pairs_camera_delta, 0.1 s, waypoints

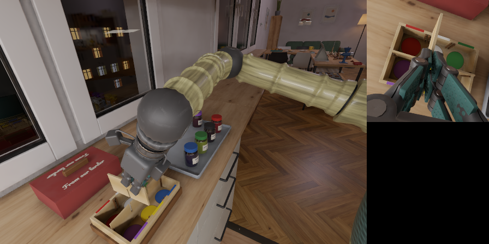R -120 145 423, -40 68 62, 48 -43 77, 3. Base. Camera 1363, -4 -89 -46

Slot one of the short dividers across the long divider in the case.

position x=-2 y=+11 z=-8 rotation rx=-0.1 ry=+0.7 rz=+0.5 grip=-3 | base forward=+0 left=+0 turn_left=+0.0
